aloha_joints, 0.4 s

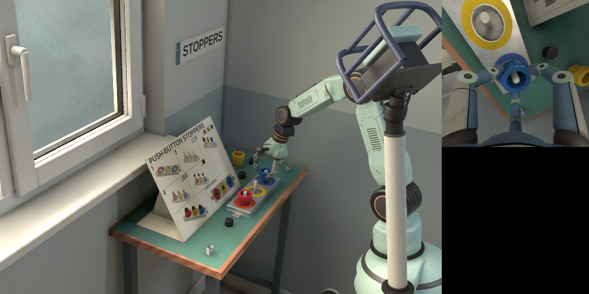R joints 17 9 112 18 36 20, 459 -111 59, 24 5 -97, 63 -77 12, 47, tips 0 -31 146, 28 16 146, -27 16 146. Torso joints 106. Base. Camera -207 1464 997, 43 -78 -44, -86 -50 5
[0.304, 0.149, 1.951, 0.307, 0.635, 0.352, 0.33, 0.000, -0.031, 0.146, 0.028, 0.016, 0.146, -0.027, 0.016, 0.146, 0.106, 0.000, 0.000, 0.000]

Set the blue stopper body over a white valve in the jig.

[0.303, 0.159, 1.956, 0.313, 0.619, 0.345, 0.32, 0.000, -0.032, 0.146, 0.029, 0.016, 0.146, -0.028, 0.017, 0.146, 0.106, 0.000, 0.000, 0.000]
